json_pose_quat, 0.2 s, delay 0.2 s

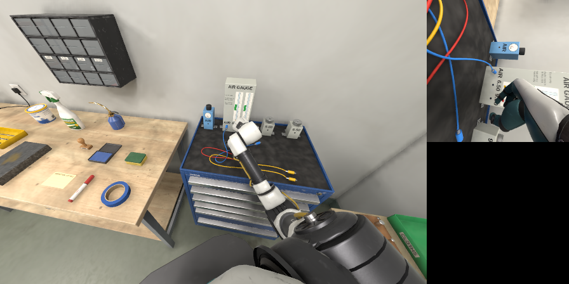R 517 -451 90, 23 -73 -64, 96 27 4, 12, tips 15 28 124, 15 65 125, 7 44 74, -10 40 66, -22 40 59. Base. Camera 66 -41 574, 64 -32 -70, -44 -90 0
{"arm": {"position": [0.517, -0.451, 0.090], "rotation": [0.346, 0.556, 0.716, -0.241], "gripper": 0.012, "thumb": [0.015, 0.028, 0.124], "index": [0.015, 0.065, 0.125], "middle": [0.007, 0.044, 0.074], "ring": [-0.010, 0.040, 0.066], "little": [-0.022, 0.040, 0.059]}, "base": [0.000, 0.000, 0.000]}

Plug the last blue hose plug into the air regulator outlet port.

{"arm": {"position": [0.474, -0.471, 0.060], "rotation": [0.312, 0.656, 0.626, -0.284], "gripper": 0.011, "index": [0.015, 0.066, 0.125], "middle": [0.007, 0.043, 0.073], "little": [-0.021, 0.040, 0.059]}}
